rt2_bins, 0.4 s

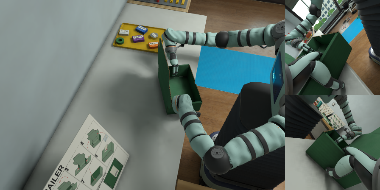R 548 -133 824, -9 24 -97, -35 90 26, 15, tips 13 28 103, 17 55 105, 3 56 105. L 462 86 816, 1 1 -100, -3 100 1, 61, tips 13 -3 104, 18 -76 105, 4 -79 105. Base. Camera 485 774 1812, 15 -58 -80, -96 -27 1

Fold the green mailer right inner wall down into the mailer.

0 128 128 128 135 130 129 255 128 132 126 128 125 127 128 127 128 128 128 128 128 128 128 68 128 128 128 128 128 128 128 129 128 128 128 128
